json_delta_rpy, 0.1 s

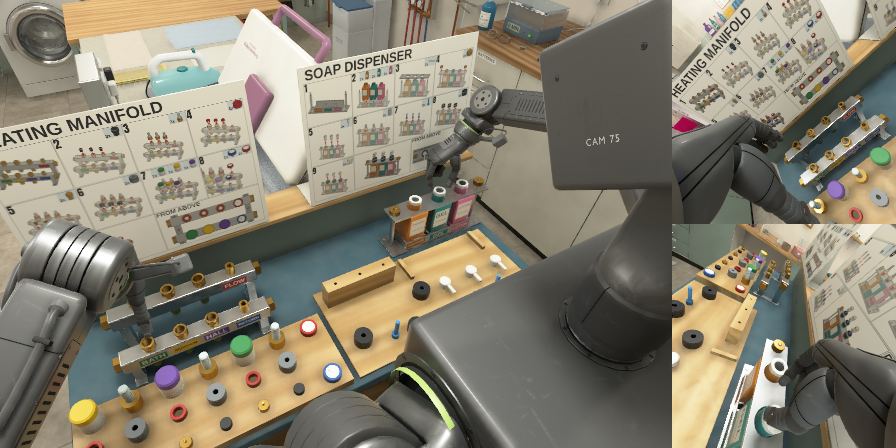R 571 -304 173, -14 2 -99, 32 95 -2, 17, tips 12 19 104, 12 59 106, 6 37 61, -9 34 55, -18 32 49. L 401 347 332, 0 0 -100, -100 0 0, 81, tips 13 10 103, 18 -89 104, 3 -90 105, -11 -90 102, -24 -88 86. Base. Camera -13 275 794, 64 -33 -69, -46 -89 1

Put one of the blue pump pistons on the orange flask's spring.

{"right": {"position": {"x": -11.9, "y": 13.8, "z": -5.6}, "rotation": {"roll": -0.3, "pitch": -0.6, "yaw": -4.0}, "ring": {"ring_x": 0.1, "ring_y": -0.1, "ring_z": 1.0}, "little": {"little_x": 0.0, "little_y": 1.0, "little_z": 0.6}}}
